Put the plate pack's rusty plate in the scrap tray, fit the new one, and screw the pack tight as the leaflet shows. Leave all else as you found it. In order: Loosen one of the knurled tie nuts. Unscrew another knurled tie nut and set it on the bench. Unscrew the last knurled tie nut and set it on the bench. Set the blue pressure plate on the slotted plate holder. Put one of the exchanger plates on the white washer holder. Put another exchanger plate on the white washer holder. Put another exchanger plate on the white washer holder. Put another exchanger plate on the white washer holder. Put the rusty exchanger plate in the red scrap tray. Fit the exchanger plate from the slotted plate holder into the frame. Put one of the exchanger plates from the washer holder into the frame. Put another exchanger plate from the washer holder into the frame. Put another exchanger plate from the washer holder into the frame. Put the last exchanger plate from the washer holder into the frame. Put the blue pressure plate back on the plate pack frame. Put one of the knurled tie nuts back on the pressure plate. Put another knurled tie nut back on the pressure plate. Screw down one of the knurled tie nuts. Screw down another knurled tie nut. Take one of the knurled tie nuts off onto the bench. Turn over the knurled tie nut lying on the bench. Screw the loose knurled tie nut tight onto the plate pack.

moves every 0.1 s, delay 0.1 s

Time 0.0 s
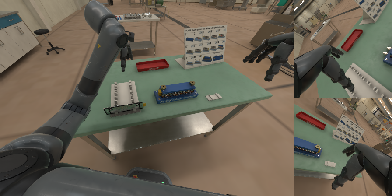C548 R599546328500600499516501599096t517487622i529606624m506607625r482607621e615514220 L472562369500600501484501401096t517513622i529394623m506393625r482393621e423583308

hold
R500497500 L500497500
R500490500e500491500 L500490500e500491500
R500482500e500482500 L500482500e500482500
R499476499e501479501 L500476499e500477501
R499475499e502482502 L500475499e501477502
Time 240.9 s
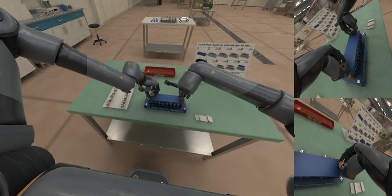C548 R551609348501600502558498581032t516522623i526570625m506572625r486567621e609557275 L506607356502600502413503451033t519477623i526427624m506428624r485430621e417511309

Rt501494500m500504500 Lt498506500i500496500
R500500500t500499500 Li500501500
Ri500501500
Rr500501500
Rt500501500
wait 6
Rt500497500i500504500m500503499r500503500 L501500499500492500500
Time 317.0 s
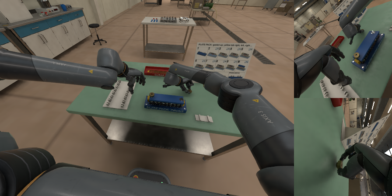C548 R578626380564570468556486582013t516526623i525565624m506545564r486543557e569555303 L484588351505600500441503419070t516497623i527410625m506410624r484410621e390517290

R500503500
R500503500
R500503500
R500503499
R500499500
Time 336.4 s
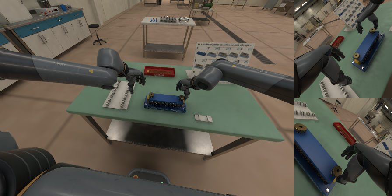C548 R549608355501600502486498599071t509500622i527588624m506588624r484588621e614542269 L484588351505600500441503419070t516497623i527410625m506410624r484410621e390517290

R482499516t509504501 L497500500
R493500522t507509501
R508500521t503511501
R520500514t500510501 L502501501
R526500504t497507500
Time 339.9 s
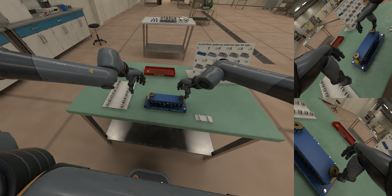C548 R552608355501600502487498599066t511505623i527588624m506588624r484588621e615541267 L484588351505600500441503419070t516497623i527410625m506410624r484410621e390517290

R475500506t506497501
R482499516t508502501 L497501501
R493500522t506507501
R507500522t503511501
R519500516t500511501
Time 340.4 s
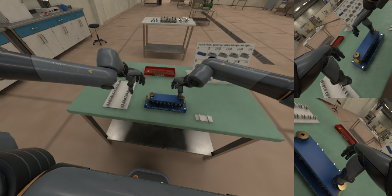C548 R547608361501600501486499599070t522501624i527588624m506588624r484588621e612544274 L484588351505600500441503419070t516497623i527410625m506410624r484410621e391517290

R526500504t497508500 L503499499
R527500494t494507500 L503499499
R519501484t492500499 L503499499
R508502479t493494500
R495502479t494488500
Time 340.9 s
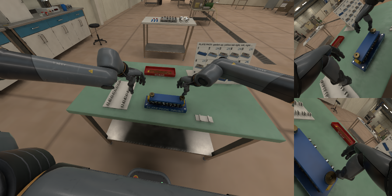C548 R555608358501600502487498599055t516516623i527588624m506588624r484588621e615542267 L484588351505600500441503419070t516497623i527410625m506410624r484410621e390517290

R483501484t498488500
R475501493t501484500 L498500499
R473501501t505481500
R476500508t511482501
R482500512t518485501 L495499498
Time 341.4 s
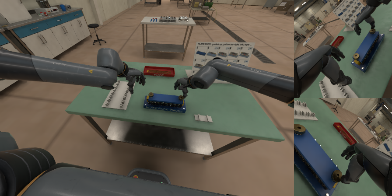C548 R548608358502600502485498599067t497504620i527588624m506588624r484588621e611543271 L484588351504600500441502419070t516497623i527410625m506410624r484410621e389517289

R492499513t523492503 L494499499
R499498512t527498503
R498499507t528504503
R494500503t526508502
R492500500t524509502
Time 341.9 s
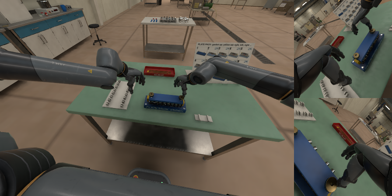C548 R551608364502600502484499599071t511500622i527588624m506588624r484588621e611544273 L484588351505600500441503419070t516497623i527410625m506410624r484410621e389517290

R492500497t520506501 L498500499
R497500496t510501500 L500499498
R503499498t493501500
Rt490500500 L504500500
R503501500t489499500
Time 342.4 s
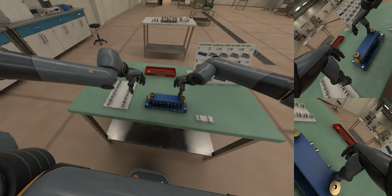C548 R550608363501600502486498599064t525507624i527588624m506588624r484588621e612544274 L485588351505600500441503419070t516497623i527410625m506410624r484410621e390517290

R502500500500501500500
R501500499t491497500
hold
Rt493495499
Rt494494499 L500500500
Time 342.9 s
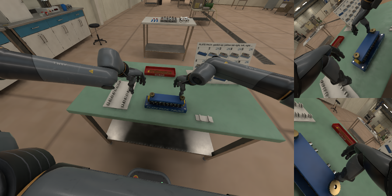C548 R550608363501600502488498599062t517509624i527588624m506588624r484588621e612544273 L485588351505600500441503419070t516497623i527410625m506410624r484410621e391517290

R502501500t495493499
Rt496493499
R504500498t496492499 L500499499
R513500493t497492499 L500499499
R520500488
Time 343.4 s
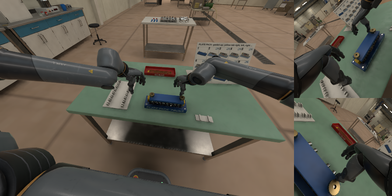C548 R551608362501600502488498599061t516510624i527588624m506588624r484588621e613544272 L484588351505600500441503419070t516497623i527410625m506410624r484410621e391517289

R516500481t497489499
R505501477t500490499
R492500480t502495500
R483500488t503503501
R478500498t503506501
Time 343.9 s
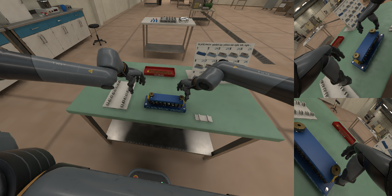C548 R552608354501600502487498599072t514500623i527588624m506588624r484588621e616542267 L484588351505600500441503419070t516497623i527410625m506410624r484410621e390517290

R479501507e490501517
R488500515t502506500 L500500500
R497499520t502509501
R509500520t500509500
R519500516t497510500
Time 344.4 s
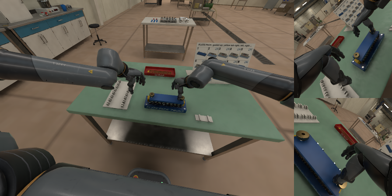C548 R547608360501600502487498599067t522504624i527588624m506588624r484588621e612544274 L484588351505600500441503419070t516497623i527410625m506410624r484410621e391517290

R526501506t495506500 L502500501
R528501495t491503500
R520502483t492496500 L503499499
R507501478t495492500 L502499498
R493500480t498491500
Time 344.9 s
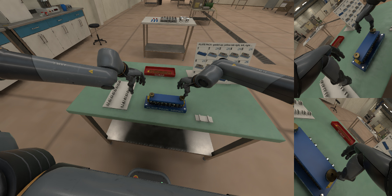C548 R555608356501600502487498599060t514511623i527588624m506588624r484588621e615542266 L484588351505600500441503419070t516497623i527410625m506410624r484410621e390517290

R482500488t500493500 L497500500
R477500498t502495500
R478500508t503498500
R485499516t505503501
R495499521t504506501
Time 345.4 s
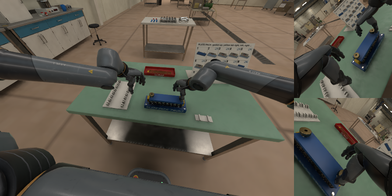C548 R546609356501600502487499599074t516497623i527588624m506588624r484588621e613544272 L484588351505600500441503419070t516497623i527410625m506410624r484410621e390517290

R508499522t502509501
R520500516t499511501
R527500506t495510500
R529501496t493507500
R525502486t487501499 L505499499
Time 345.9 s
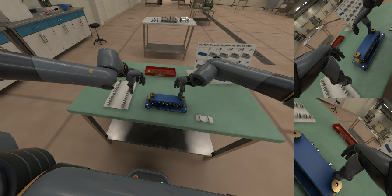C548 R552607361500600502488498599055t528516624i527588624m506588624r484588621e615544270 L485588351505600500441503419070t516497623i527410625m506410624r484410621e391517290

R520504481t484493499
R518505483t483483500 L504499499
R511505485499497500500t490484501i499494500m500494500r501494500
R498500487500491500500t500496500 L499500499
R487501486500485499500t504505500i500496500m500497500r500497500 L496500500
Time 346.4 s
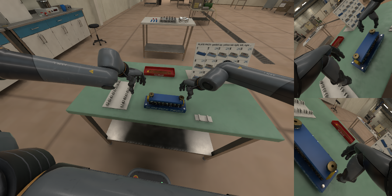C548 R556608353500600502482498598057t511509623i527583624m506583624r484584621e617542263 L485588351505600500441503419070t516497623i527410625m506410624r484410621e390517291

R484501485500483499500t506506500i499495500m500495500r500495500 L496500501
R487501485499485500500i500495500m500495500r500495500 L498500500
R494500491499491501500t502504500i500495500
R499500497t501502500i500499500m500499500r500496500 L501500499
R501500500500500500500t501513499i500494499m500497499
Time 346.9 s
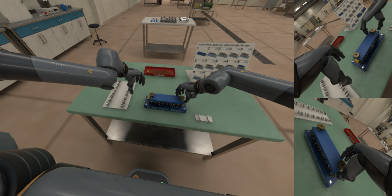C548 R551609348500600502462498593045t517516623i526578624m506578624r485578621e619542261 L484588351505600500441503419070t516497623i527410625m506410624r484410621e390517290

R501500500t500502501i500497500m500497500r500497500 L501500501
Rt500505501i499493501m500492501r501493500
Rt499507501i499490501m500489501r501488500
Rt500510500i499488500m500488500r501488500
Rt500510500i499493500m500494500r501493500
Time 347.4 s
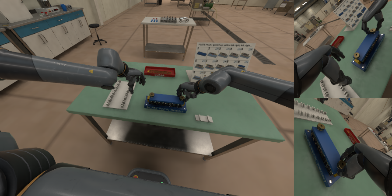C548 R552609347500600502462499593025t517526624i525567625m506566625r486566621e619542260 L484588351505600500441503419070t516497623i527410625m506410624r484410621e390517290

Rt500502499i500496499m500499499r500495500
Rt502518494i499488496m500495497r500496500
Rt504532487i498480493m500490496
Rt505540481i498475490m500488495
Rt506539482
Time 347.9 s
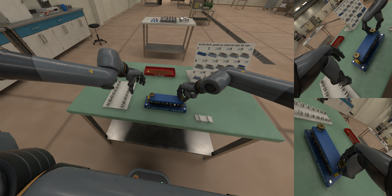C548 R552609347500600502462499593021t516528623i525566625m506565624r486560621e619542260 L484588351505600500441503419070t516497623i527410625m506410624r484410621e390517290

Ri498474490m500488496r500499500
hold
Rr500499500
R500500500500503500500
R500500500500510500500
R500500500500516500500t507537484
R500500501500518500500
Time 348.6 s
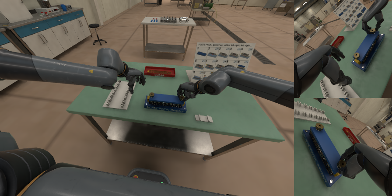C548 R552609347500600502472498596021t514529623i525566625m506565625r486558621e618541261 L484588351505600500441503419070t516497623i527410625m506410624r484410621e390517290

R500500501500519500500t510535485i498476491m500487495
R501500500500520500500t511534486i498478492
R501500500500520500500t511533486m500488495e495498510
R500500500500519499500t511532487i498479492
R500500500500519499500
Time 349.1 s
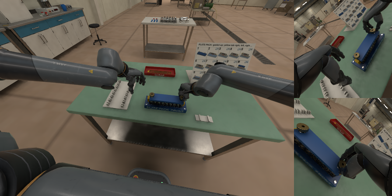C548 R552608347501600502507498600021t513528623i525566625m506565625r486558621e616541266 L484588351505600500441503419070t516497623i527410625m506410624r484410621e390517290

R500500500500520500500
R500500500500520500500
R500500500500519500500t511533487i498478492
R500500500500519500500
R500500500500520500500
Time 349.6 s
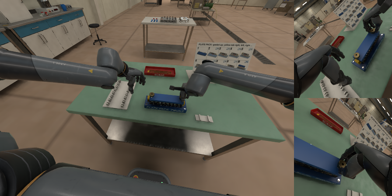C548 R552608347502600502541497591021t514528623i525566625m506565625r486558621e612543273 L484588351505600500441503419070t516497623i527410625m506410624r484410621e390517290

R500500500500518500500
R500500500500510500500
Rt512534486
L500500499
hold
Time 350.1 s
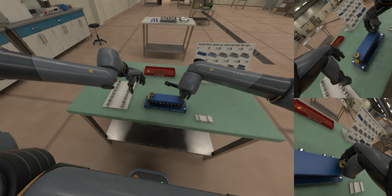C548 R551608347502600502557497582021t514528623i525566625m506565625r486558621e609544277 L484588351505600500441503419070t516497623i527410625m506410624r484410621e390517290

Rt508523493i499485495m500492497
Rt502505499i500496499m500498499
Rt500499500i500501500m500501500r500501500
Rt500499500i500501500m500501500r500502500
Rt501499500i500502500m500502500r500503500
Rt501498500i500502500m500502500r500503500
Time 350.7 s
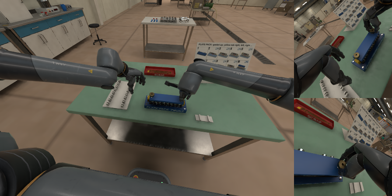C548 R551608347502600502558497582026t513525623i525568625m506567625r486560621e609544277 L484588351505600500441503419070t516497623i527410625m506410624r484410621e390517290

Rt502494500i501506500m500506500r499509500
Rt503490500i501509500m500509500r499514500
Rt502493500i501507500m500507500
Rt502497500i500503499r499508500
Rt501500500
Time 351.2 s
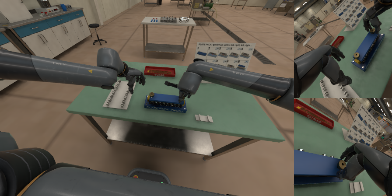C548 R551608347502600502558497582044t516516623i526577625m506576625r485575621e609544277 L484588351505600500441503419070t516497623i527410625m506410624r484410621e390517290

Rt501501500r500501500
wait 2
R500489500t500497500i500503500m500503499r500504500
R500479499r500503500
R502471498500498500500t500496500i500504500m500504500r500504500
R504468496500495500500i500502500m500502500
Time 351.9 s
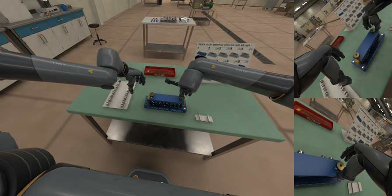C548 R551603347502600502557497582048t517515623i526579624m506579624r485579621e610541276 L484588351505600500441503419070t516497623i527410625m506410624r484410621e390517290

R511470492500489500500t500495500i500505500m500504500r500505500
R517476488500484500500t500498500i500502500m500502500r500502500
R520480486499483500500t500494500i501506500m500506500r499506500
R520482486499482500500t500498500i500502500m500502500r500502500
R519483487500482500500t500493500i501506500m500507500r499507500
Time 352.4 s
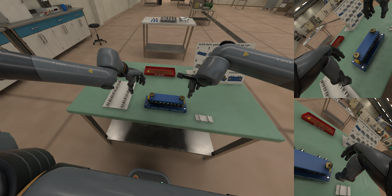C548 R559589342502600502536498593059t517509624i527585625m506585624r484585621e618533258 L484588351505600500441503419070t516497623i527410625m506410624r484410621e390517290

R517484488500483500500m500505500
R511489492500490500500
Rr500501500
hold
hold
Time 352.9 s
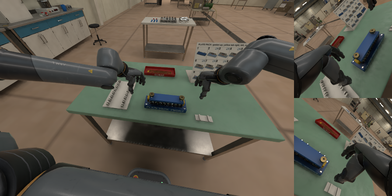C548 R565583338502600503517497599069t517504624i527589625m506590624r484590621e621530247 L484588351505600500441503419070t516497623i527410625m506410624r484410621e390517290

hold
hold
hold
R501500499
hold
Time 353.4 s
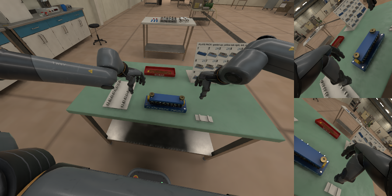C548 R565583338502600502517497598070t517503624i527589625m506590624r484590621e621530247 L484588351505600500441503419070t516497623i527410625m506410624r484410621e390517290

hold
hold
hold
hold
hold
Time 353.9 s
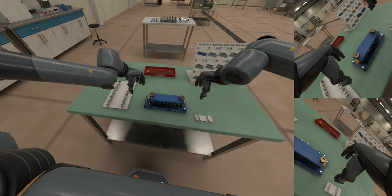C548 R565583337502600502517497598070t517503624i527589625m506590624r484590621e621529247 L484588351505600500441503419070t516497623i527410625m506410624r484410621e390517290

hold
hold
hold
hold
hold
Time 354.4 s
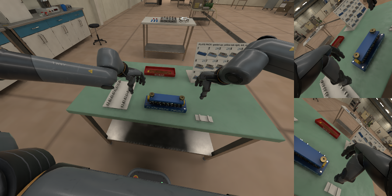C548 R565583337502600502517497598070t517503624i527589625m506590624r484590621e621529247 L484588351505600500441503419070t516497623i527410625m506410624r484410621e390517290

done
